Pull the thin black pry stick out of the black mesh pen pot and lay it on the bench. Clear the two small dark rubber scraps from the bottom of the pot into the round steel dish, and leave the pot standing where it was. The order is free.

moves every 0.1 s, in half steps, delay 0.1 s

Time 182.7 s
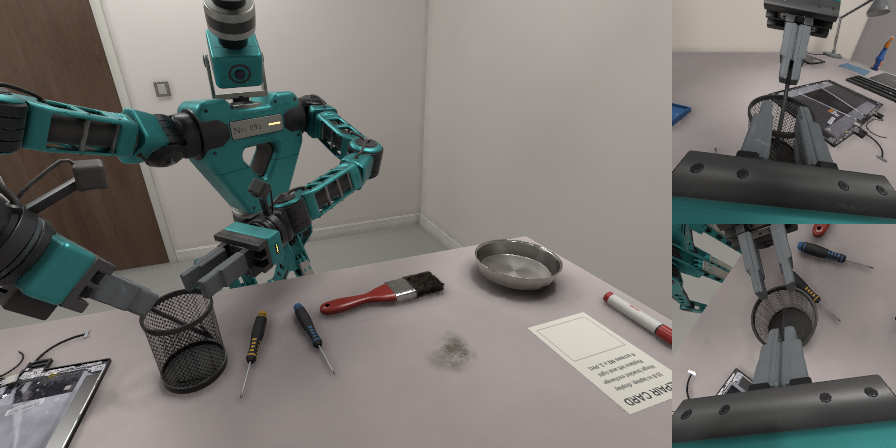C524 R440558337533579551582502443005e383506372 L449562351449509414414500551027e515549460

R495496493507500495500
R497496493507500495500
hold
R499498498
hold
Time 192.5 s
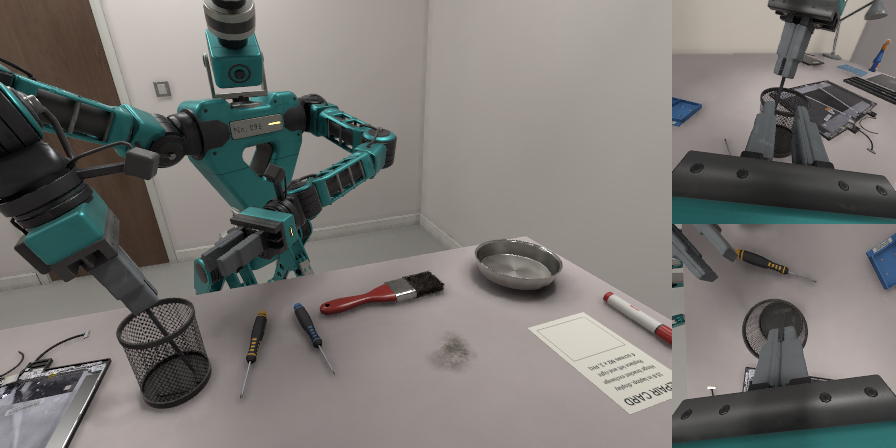C524 R443558336526595516549501413005e376495378 L454559358449508414414500551022e524545465

hold
hold
R504502505
R509504505499500503500
R506506504
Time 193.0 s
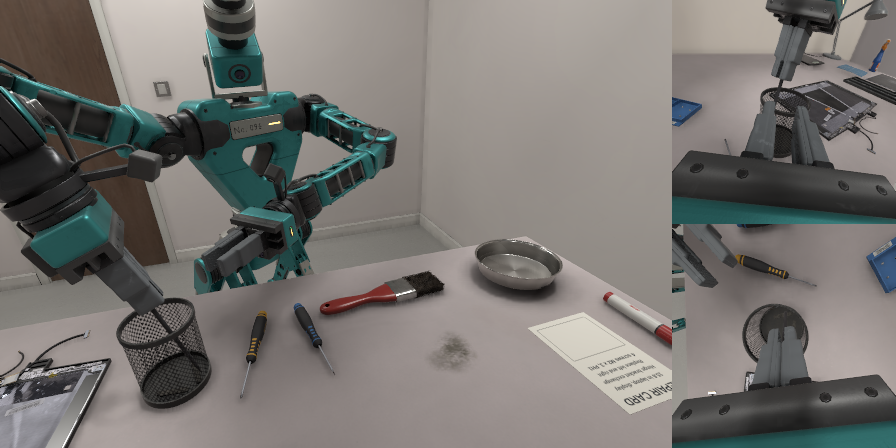C524 R444558337526595516549502413005e377495378 L454559358449508414414500551022e524545465

R503506501498500501500
R500506500
R500506500
hold
hold
R499500498
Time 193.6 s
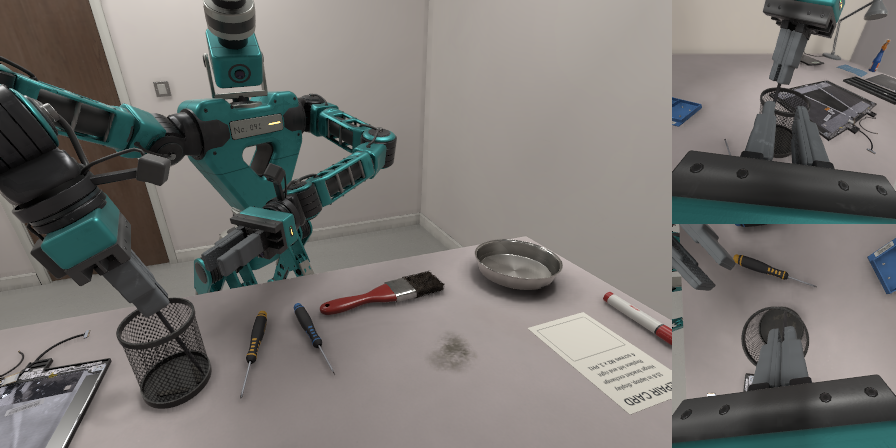C524 R444559337526595516549501413005e377495378 L454559358449508414414500551022e524545465

R497496499
R497496497
R493500494
R491502493500498500500
R488502492502496499500
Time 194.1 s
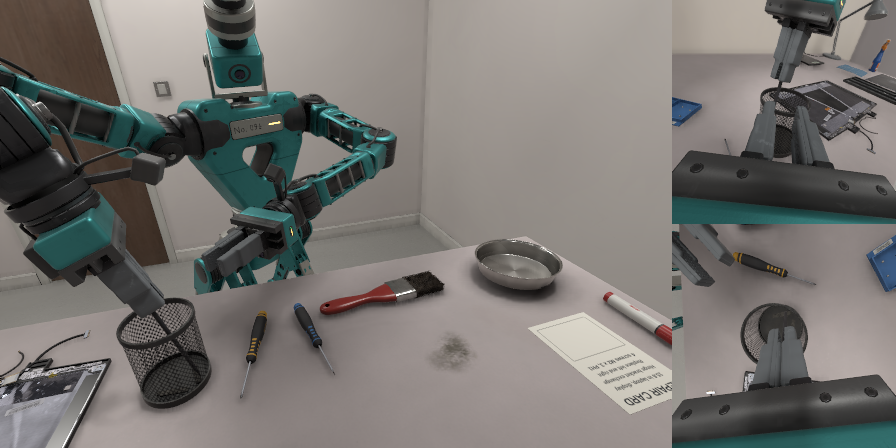C524 R443559336526595516549501413005e377495378 L454559358449508414414500551022e524545465

R486500493501496497500
R486500493501496497500
R485500495501496497500
R486502497501496497500
R484500498502496499500
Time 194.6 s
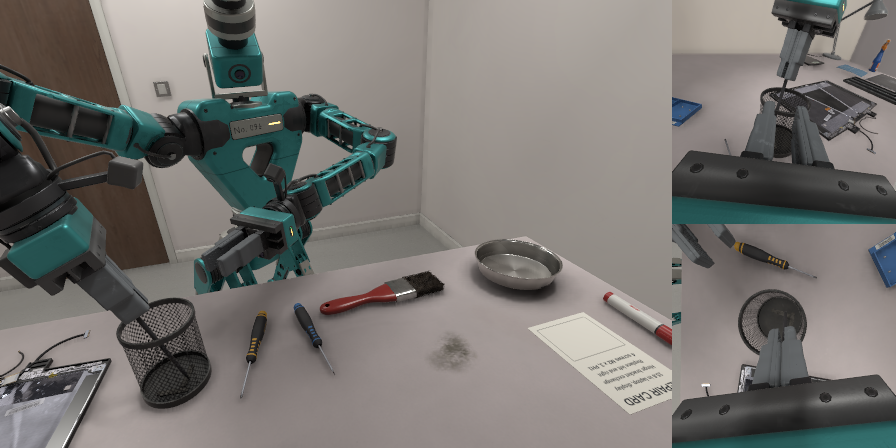C524 R439559334528594518553501415005e374498378 L454559358449508414414500551022e524545465

R485500500502494499500
R486500502501494497500
R487500501503496497500
R490500496503496497500
R490500487501494497500
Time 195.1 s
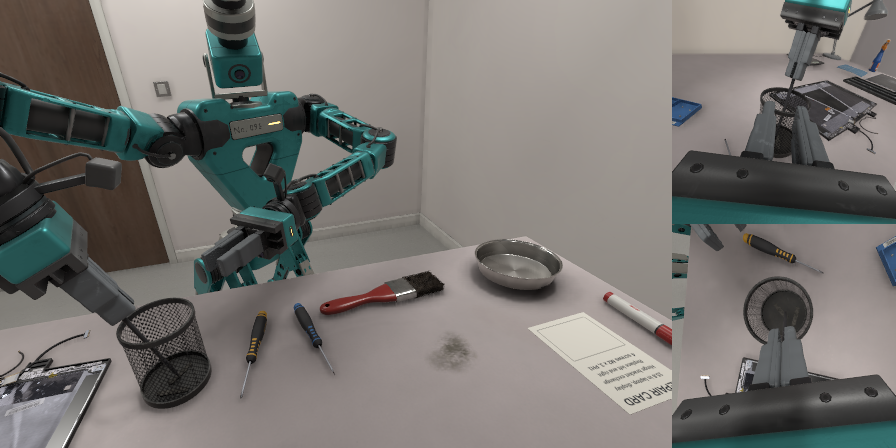C524 R435559334529593521556501417005e372500378 L454559358449508414414500551022e524545465

R486498486
R484496492
R488498496
R495500498
hold
